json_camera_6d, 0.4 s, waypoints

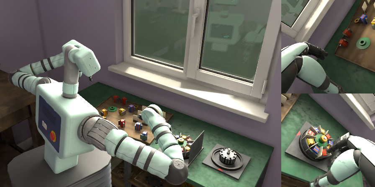R 109 218 1376, -5 88 46, 79 -25 56, 48, tips 12 -1 105, 15 81 106, 4 40 81. L -356 -75 1792, -2 87 49, -79 29 -55, 81, tips 13 10 103, 18 -89 104, 3 -90 105. Base. Camera 1782, 1 -87 -49
{"right": {"position": [0.109, 0.218, 1.376], "rotation": [-0.614, -0.392, 0.685, 0.788, -0.253, 0.561], "gripper": 0.048, "thumb": [0.012, -0.001, 0.105], "index": [0.015, 0.081, 0.106], "middle": [0.004, 0.040, 0.081]}, "left": {"position": [-0.356, -0.075, 1.792], "rotation": [0.616, 0.392, -0.683, -0.788, 0.286, -0.546], "gripper": 0.081, "thumb": [0.013, 0.010, 0.103], "index": [0.018, -0.089, 0.104], "middle": [0.003, -0.090, 0.105]}, "base": [0.000, 0.000, 0.000]}

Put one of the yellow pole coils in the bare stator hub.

{"right": {"position": [0.109, 0.218, 1.376], "rotation": [-0.614, -0.392, 0.685, 0.788, -0.253, 0.561], "gripper": 0.060, "thumb": [0.013, -0.011, 0.103], "index": [0.013, 0.088, 0.104], "middle": [0.005, 0.037, 0.062]}, "left": {"position": [-0.356, -0.075, 1.792], "rotation": [0.616, 0.392, -0.683, -0.788, 0.286, -0.546], "gripper": 0.081, "thumb": [0.013, 0.010, 0.103], "index": [0.018, -0.089, 0.104], "middle": [0.003, -0.090, 0.105]}, "base": [0.000, 0.000, 0.000]}
